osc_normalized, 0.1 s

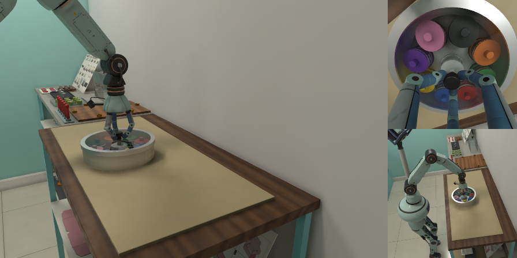R 493 40 91, 0 0 -100, 87 50 0, 23, tips 0 -21 145, 16 10 145, -14 10 145. Base. Camera 169 -977 444, 51 81 -30, 85 -53 1

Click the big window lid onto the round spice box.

[0.000, -0.003, -0.003, 0.000, 0.000, 0.000, 0.65, 0.000, -0.026, 0.006, 0.029, 0.019, 0.009, -0.029, 0.019, 0.010, 0.000, 0.000, 0.000]
